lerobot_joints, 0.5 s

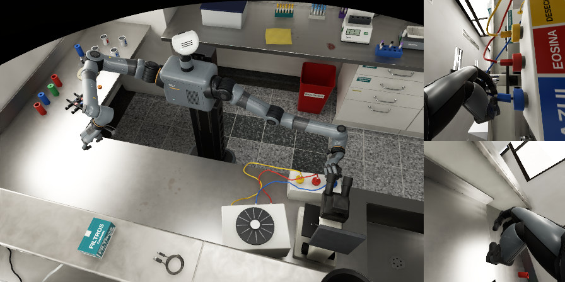R joints 115 86 -105 104 -109 86 -114, 555 -334 295, -10 -28 -96, 84 -54 7, 15, tips 17 24 108, 26 68 109, 6 44 75, -13 40 67. L joints -1 61 78 40 96 -82 -133, 324 860 184, 77 49 -41, -64 63 -44, 0, tips 17 -34 107, 24 -53 108, 6 -44 73, -13 -41 65. Torso joints 742. Base. Camera 1136 611 1520, -52 -25 -82, -34 94 -7
{"right_j1.pos": 115.4, "right_j2.pos": 85.8, "right_j3.pos": -104.7, "right_j4.pos": 104.0, "right_j5.pos": -108.8, "right_j6.pos": 85.8, "right_j7.pos": -114.4, "right_grip.pos": 16, "right_thumb_x.pos": 17.2, "right_thumb_y.pos": 24.3, "right_thumb_z.pos": 107.6, "right_index_x.pos": 25.9, "right_index_y.pos": 68.0, "right_index_z.pos": 108.8, "right_middle_x.pos": 5.6, "right_middle_y.pos": 44.0, "right_middle_z.pos": 74.9, "right_ring_x.pos": -13.1, "right_ring_y.pos": 40.1, "right_ring_z.pos": 66.7, "left_j1.pos": -0.7, "left_j2.pos": 61.1, "left_j3.pos": 77.9, "left_j4.pos": 39.7, "left_j5.pos": 96.5, "left_j6.pos": -82.1, "left_j7.pos": -132.7, "left_grip.pos": 0, "left_thumb_x.pos": 16.8, "left_thumb_y.pos": -34.4, "left_thumb_z.pos": 106.8, "left_index_x.pos": 24.5, "left_index_y.pos": -53.0, "left_index_z.pos": 108.1, "left_middle_x.pos": 5.6, "left_middle_y.pos": -43.9, "left_middle_z.pos": 72.9, "left_ring_x.pos": -13.2, "left_ring_y.pos": -40.8, "left_ring_z.pos": 64.7, "t1.pos": 741.9, "forward.pos": 0.0, "left.pos": 0.0, "turn_left.pos": 0.0}

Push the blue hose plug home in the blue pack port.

{"right_j1.pos": 115.5, "right_j2.pos": 85.6, "right_j3.pos": -104.6, "right_j4.pos": 103.9, "right_j5.pos": -108.7, "right_j6.pos": 85.9, "right_j7.pos": -114.3, "right_grip.pos": 16, "right_thumb_x.pos": 17.1, "right_thumb_y.pos": 24.3, "right_thumb_z.pos": 107.5, "right_index_x.pos": 26.2, "right_index_y.pos": 67.8, "right_index_z.pos": 109.4, "right_middle_x.pos": 5.6, "right_middle_y.pos": 43.9, "right_middle_z.pos": 74.2, "right_ring_x.pos": -13.5, "right_ring_y.pos": 40.3, "right_ring_z.pos": 66.5, "left_j1.pos": -0.2, "left_j2.pos": 63.9, "left_j3.pos": 78.3, "left_j4.pos": 33.6, "left_j5.pos": 96.4, "left_j6.pos": -83.2, "left_j7.pos": -135.5, "left_grip.pos": 0, "left_thumb_x.pos": 18.2, "left_thumb_y.pos": -43.2, "left_thumb_z.pos": 104.0, "left_index_x.pos": 23.4, "left_index_y.pos": -44.7, "left_index_z.pos": 104.3, "left_middle_x.pos": 5.6, "left_middle_y.pos": -44.0, "left_middle_z.pos": 67.3, "left_ring_x.pos": -13.3, "left_ring_y.pos": -40.8, "left_ring_z.pos": 59.1, "t1.pos": 741.8, "forward.pos": 0.0, "left.pos": 0.0, "turn_left.pos": 0.0}
